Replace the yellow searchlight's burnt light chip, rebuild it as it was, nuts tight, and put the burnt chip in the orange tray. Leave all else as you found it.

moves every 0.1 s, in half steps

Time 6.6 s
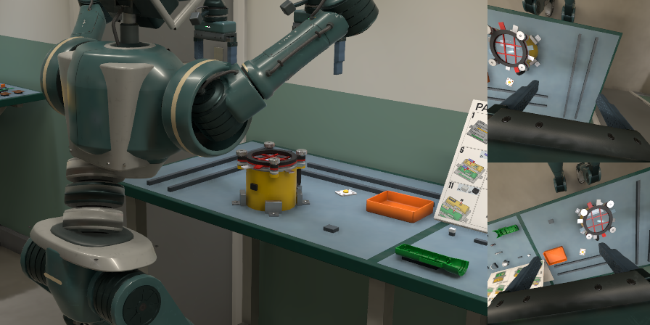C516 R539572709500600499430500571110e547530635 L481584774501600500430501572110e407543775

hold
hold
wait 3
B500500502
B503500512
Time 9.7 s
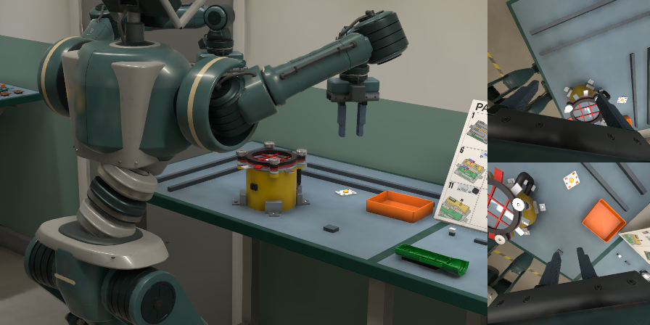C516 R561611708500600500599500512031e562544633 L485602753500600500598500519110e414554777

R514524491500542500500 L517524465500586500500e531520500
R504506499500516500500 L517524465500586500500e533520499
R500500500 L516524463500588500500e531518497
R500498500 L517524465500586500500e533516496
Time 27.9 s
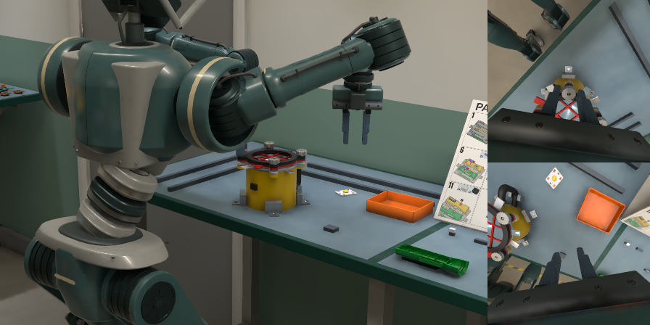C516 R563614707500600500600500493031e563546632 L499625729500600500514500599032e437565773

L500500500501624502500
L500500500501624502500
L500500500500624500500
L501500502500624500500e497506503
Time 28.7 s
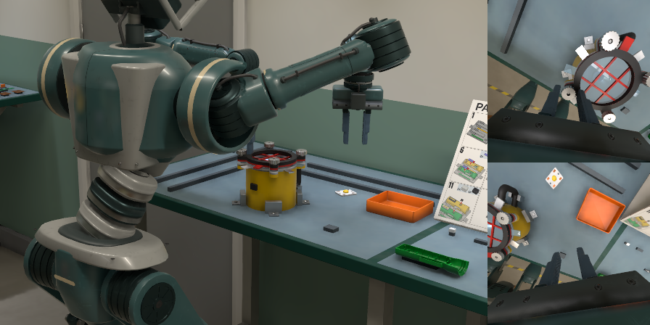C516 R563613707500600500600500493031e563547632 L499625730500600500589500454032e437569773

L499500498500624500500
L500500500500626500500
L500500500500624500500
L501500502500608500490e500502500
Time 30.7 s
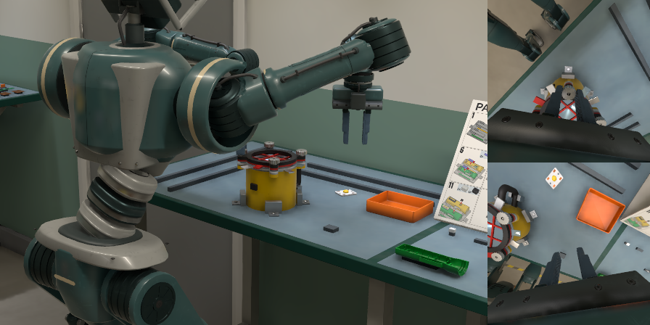C516 R563613707500600500600500493031e563546632 L499625729500600500502500600025e437564772

L500500500499376498500e499486498
L500500500500374500500
L500500500502376499500
L500500500502376499500e502486496
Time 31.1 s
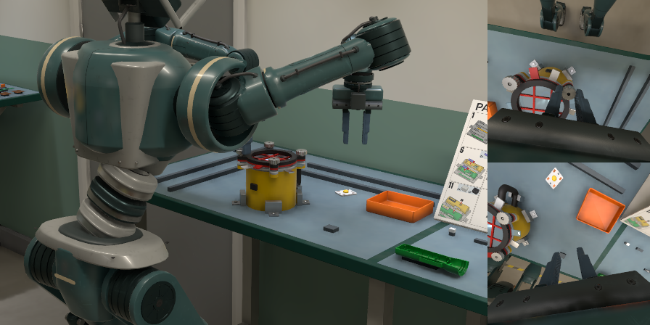C516 R563614707500600500600500493031e563546632 L499625729500600500423500563025e437561772

L500500500500376500500
L500500500500374500500e499480496
L500500500500376500500
L500500500500384500500
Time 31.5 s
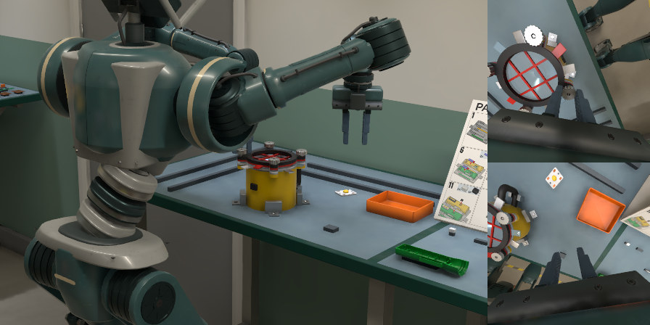C516 R562614707500600500600500493031e563546632 L499625729500600500402500479024e437558771

L500500500500426500500
hold
L500500500500496500500
hold
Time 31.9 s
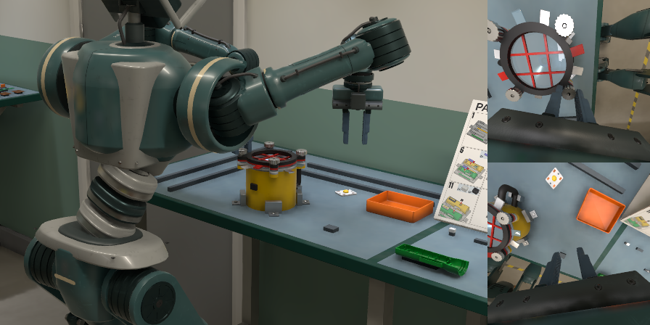C516 R563613707500600500600500493031e563546632 L499625729500600500414500448024e437557771

L500500500500508500507
L500500500500550500500
L500500500500596500500e500508503
L500500500500620500500
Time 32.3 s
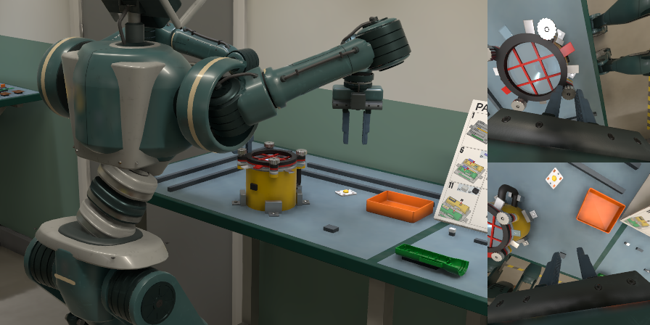C516 R563613707500600500600500493031e563546632 L499625729500600500405500470024e437558771

L500500500500624500500
L500500500500624500500
L500500500500624500500e501512502
L500500500498624501500
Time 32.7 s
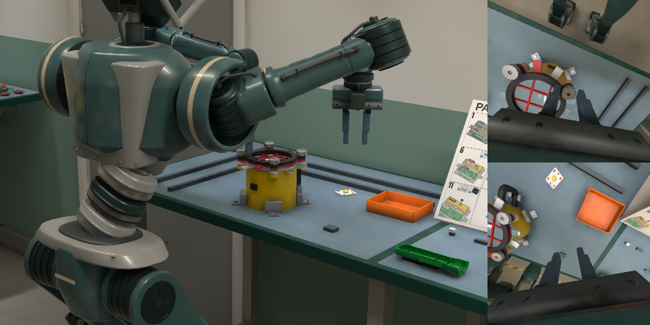C516 R563614707500600500600500493031e563546632 L499625729500600500424500565031e437561772

L500500500498622501500
L500500500500624500500e503512500
L500500500500624500500
L500500500500626500500e498504501
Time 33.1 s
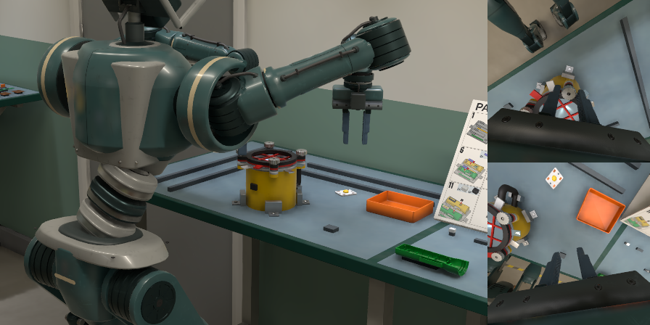C516 R563613707500600500600500493031e563546632 L499625729500600500503500600031e437564773

L500500500500624500500
L500500500500624500500
L500500500501622502500
L501500502501624502500e504508499
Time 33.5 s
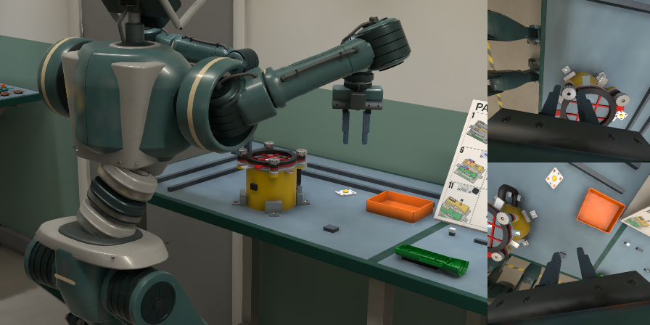C516 R563613707500600500600500493031e563546632 L499625729500600500579500561031e437566773

L500500500500624500500
L500500500500624500500
L500500500500624500500e498504501
L500500500498624501500
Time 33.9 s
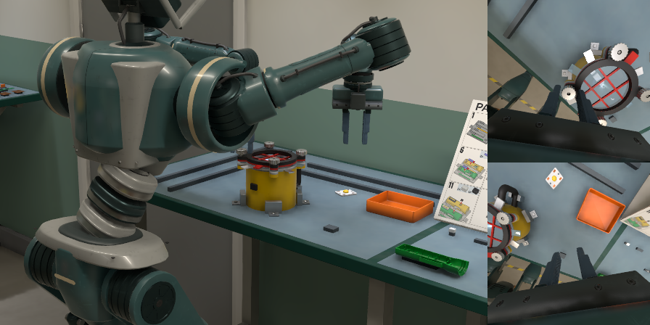C516 R563613707500600500600500493031e563546632 L499625729500600500599500486031e437568773

L500500500498624501500
L500500500500624500500
L500500500500624500500e500500500
L500500500500624500500
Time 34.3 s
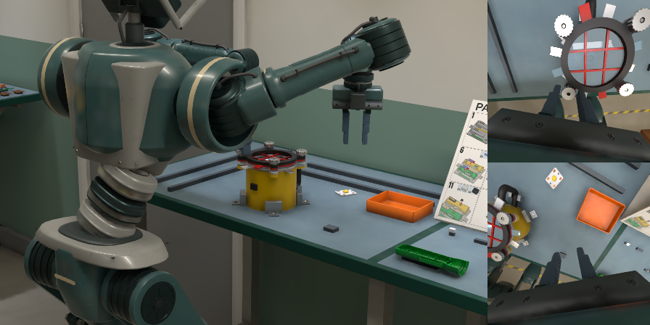C516 R563614707500600500600500493031e563546632 L499625729500600500551500414031e437570773

L500500500500608500490
L500500500500524500500
L500500500500434500500
L500500500500386500500e502492499
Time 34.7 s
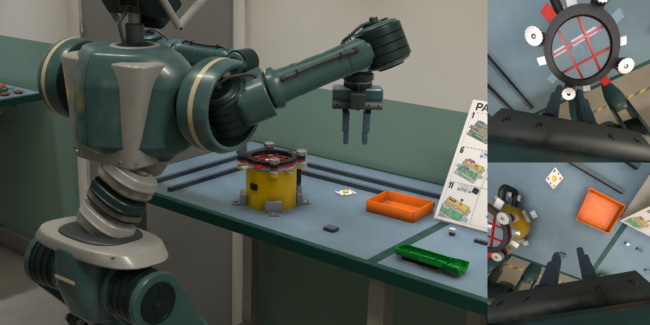C516 R563613707500600500600500493031e563546632 L499625729500600500521500402025e437570773

L500500500502376499500
L500500500502374499500
L500500500500374500500e497488500
L500500500500376500500
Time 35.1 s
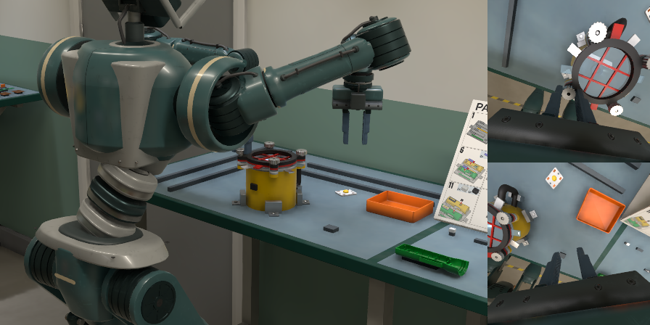C516 R562614707500600500600500493031e563546632 L499625729500600500589500455025e437568773

L500500500500376500500
L500500500500376500500
L500500500502376499500e502490499
L500500500502376499500
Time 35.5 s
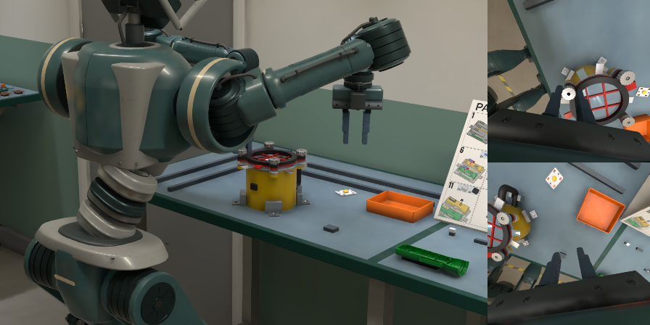C516 R563613707500600500600500493031e563546632 L499625729500600500591500542025e437567773

L500500500502376499500e497484500
L500500500499376498500
L500500500500376500500
L500500500500376500500e499486498
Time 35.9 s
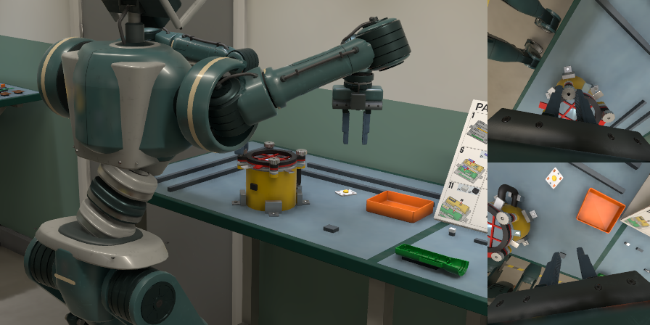C516 R563614707500600500600500493031e563546632 L499625729500600500535500594025e437565773

L500500500500376500500
L500500500502374499500
L500500500502376499500
L500500500500376500500e502486496
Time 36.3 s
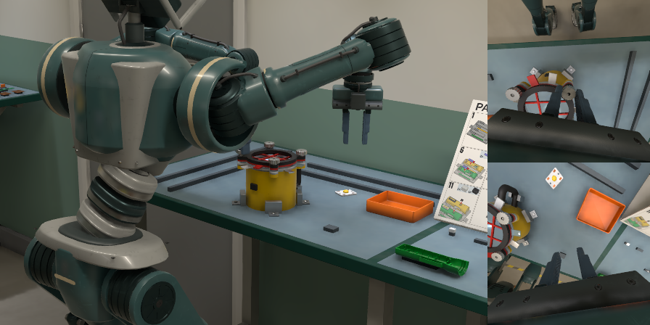C516 R563614707500600500600500493031e563546632 L499625729500600500447500585025e437562772

L500500500500376500500
L500500500500374500500
L500498500502376499500e499480496
L500498500502376499500
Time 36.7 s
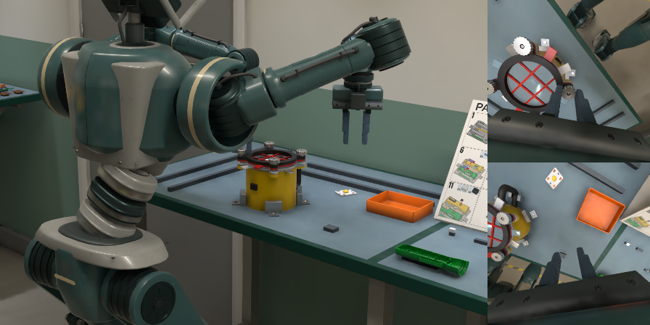C516 R563614707500600500600500493031e563546632 L499625729500600500400500501025e437559771

L500496500500386500500
L500498500500428500500
L500500500500470500500
hold
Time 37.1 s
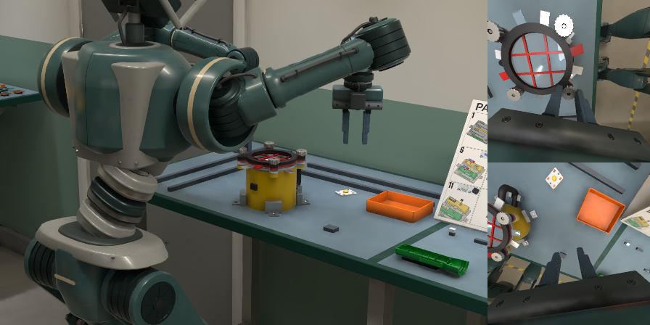C516 R563613707500600500600500493031e563546632 L499625729500600500414500448025e437557771

L500500500
L500498500500502500490
L500494500
L500490500
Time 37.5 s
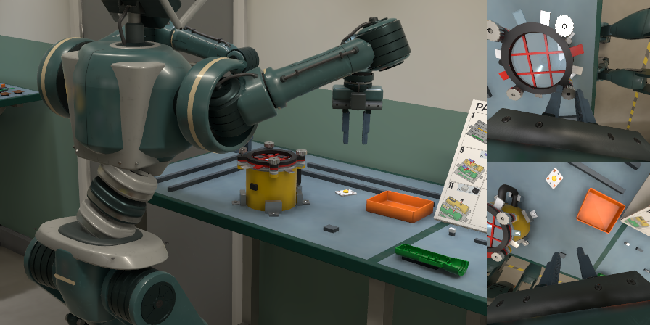C516 R563613707500600500600500493031e563546632 L499624729500600500414500448024e437557771

L501484502
R497500503 L500480503500502500500
R482502515 L492478506500518500500e488486502
R461506535 L485480510500538500500e480490507
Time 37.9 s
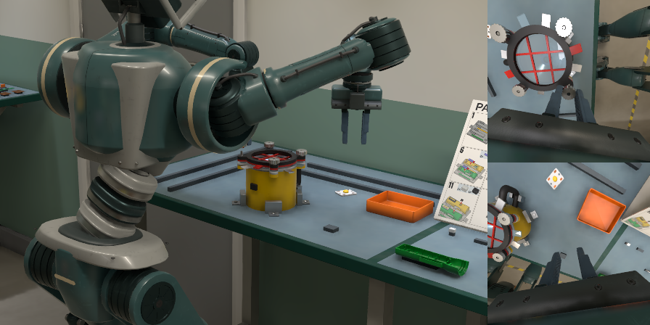C516 R561614708500600500600500493031e563546633 L498620730500600500412500453024e436555771

R437508558 L477490519500562500500e472502513
R420510572500502500500 L471498524500578500500e466512518
R414510578 L468504527498586501500e460514521
R417510575 L468504527498588501500
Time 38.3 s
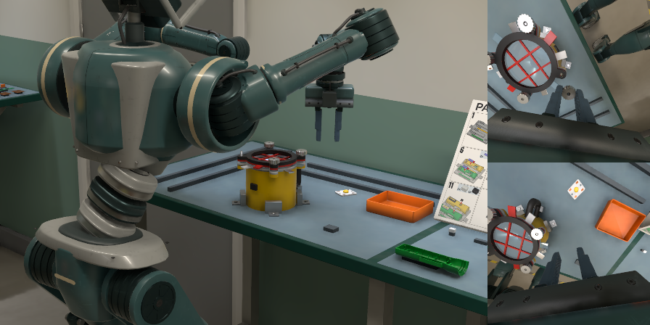C516 R546616721500600500600500492031e559543649 L493619735500600500400500503024e429556774

R434508561 L468504527500590500500
R452506543 L468502527500590500500
R475502521 L468504524501588502500
L470506523501590502500
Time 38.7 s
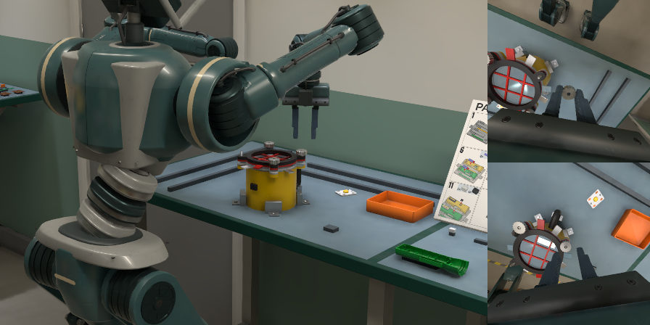C516 R535617731500600500600500492031e555543660 L486620740500600500422500562024e420560778

L472508523500590500500e465512508
L475512521498588501500e470512507
L479514518498588501500e474514506
L480522517500582500500
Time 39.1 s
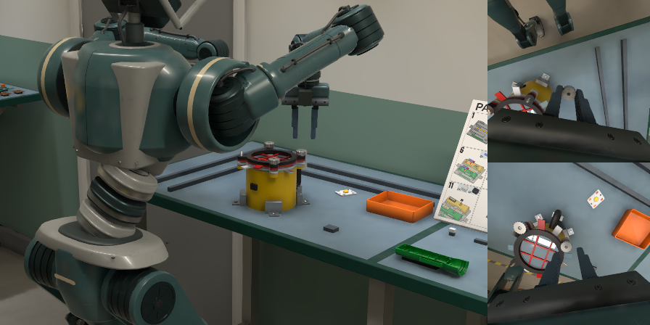C516 R535617731500600500600500492031e555543660 L480622745500600500475500597024e414563780

L480544517500552500500
L479568515500520500500
L485594510
L495606504
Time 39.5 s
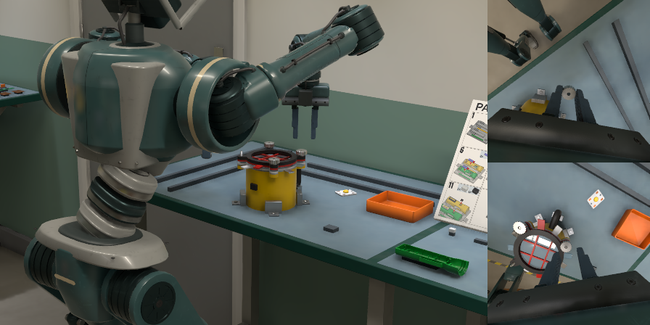C516 R535617731500600500600500492031e555543660 L477636748500600500499500600024e409571781

L500600500e513542500
L502582499
L500554500
L499534498
